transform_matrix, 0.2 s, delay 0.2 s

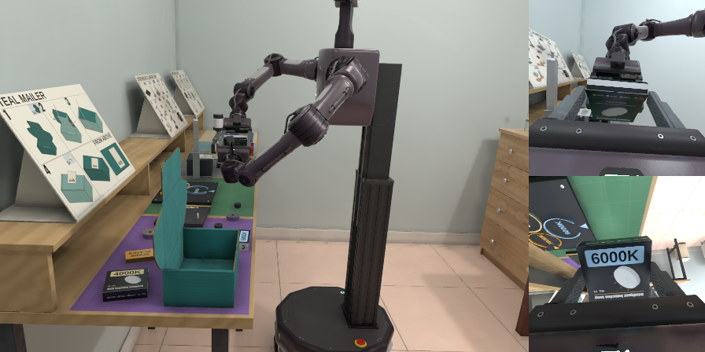R 448 -6 175, 0 74 -67, -100 0 1, 88. L 449 60 201, 0 -95 30, -100 0 1, 90. Base. Camera 370 1581 504, -2 -96 -28, -100 1 3
right matrix: -0.006 -1.000 -0.001 0.448 -0.672 0.003 0.740 -0.006 -0.740 0.005 -0.672 0.175; gripper: 0.088
left matrix: 0.006 -1.000 -0.002 0.449 0.297 0.003 -0.955 0.060 0.955 0.006 0.297 0.201; gripper: 0.090
base: 0.000 0.000 0.000

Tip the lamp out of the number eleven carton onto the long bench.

right matrix: -0.007 -1.000 -0.002 0.449 -0.669 0.003 0.744 -0.007 -0.744 0.006 -0.669 0.176; gripper: 0.083
left matrix: 0.007 -1.000 0.000 0.449 0.293 0.002 -0.956 0.061 0.956 0.007 0.293 0.200; gripper: 0.086
